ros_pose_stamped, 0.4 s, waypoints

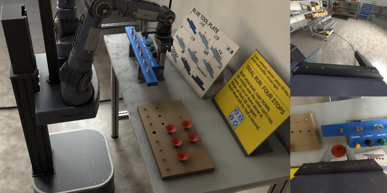R 454 -141 151, 0 0 -100, 1 100 0, 43. L -169 475 296, -86 -32 -41, -35 94 0, 110. Base. Camera -10 -1421 1102, 23 72 -66, 97 -25 6
right_pose: {position: {x: 0.4537, y: -0.1411, z: 0.1509}, orientation: {x: -0.005, y: -1.000, z: 0.002, w: 0.000}}
right_gripper: {position: 0.0428}
left_pose: {position: {x: -0.1691, y: 0.4754, z: 0.2965}, orientation: {x: 0.148, y: -0.826, z: 0.096, w: 0.535}}
left_gripper: {position: 0.1100}
base: {forward: 0.0000, left: 0.0000, turn_left: 0.000}

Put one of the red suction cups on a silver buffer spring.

right_pose: {position: {x: 0.4341, y: 0.0085, z: 0.1567}, orientation: {x: -0.004, y: -1.000, z: 0.001, w: 0.001}}
right_gripper: {position: 0.0299}
left_pose: {position: {x: -0.1690, y: 0.4757, z: 0.2964}, orientation: {x: 0.148, y: -0.826, z: 0.096, w: 0.535}}
